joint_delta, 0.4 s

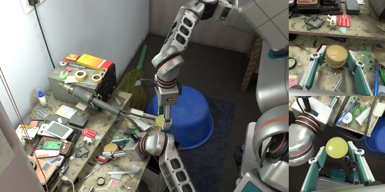R joints 142 -7 -96 85 -108 100 -151, 560 119 214, -1 0 -100, 50 -87 0, 59. L joints 56 30 -38 115 22 -78 -121, 741 204 44, 79 -8 -60, -16 -98 -9, 57. Torso joints 55. Camera 393 802 1036, 24 -66 -71, -94 -34 1

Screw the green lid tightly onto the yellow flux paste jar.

R500500500500500500500491 L489528538598575413521489
